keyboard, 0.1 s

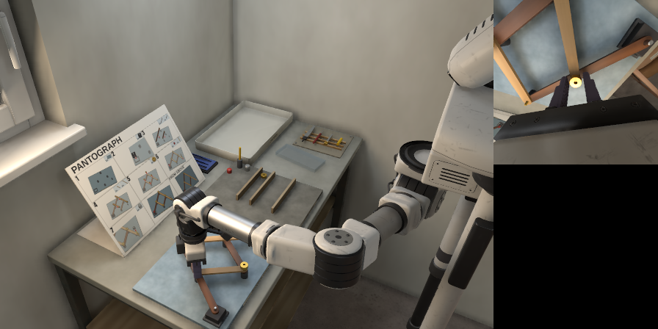R -125 866 733, 0 100 0, 17 0 -99, 28. Camera 928, 0 59 81, 100 -1 0

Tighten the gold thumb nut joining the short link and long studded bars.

> q12
